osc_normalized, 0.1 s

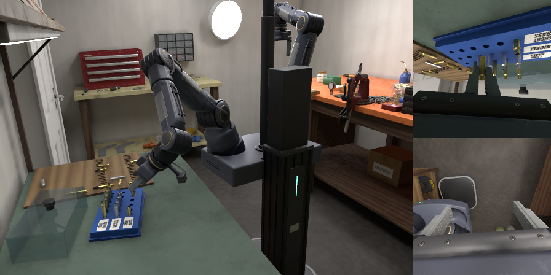R 301 -346 408, 0 0 -100, 0 -100 0, 110. L -142 608 91, 51 48 -71, -68 73 0, 10. Base. Camera -1065 839 547, 84 -45 -31, -48 -87 -4

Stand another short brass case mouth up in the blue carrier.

[0.000, 0.000, 0.000, 0.000, 0.000, 0.000, -1.00, -0.041, 0.022, -0.035, 0.055, -0.036, 0.177, 1.00, 0.000, 0.000, 0.000]
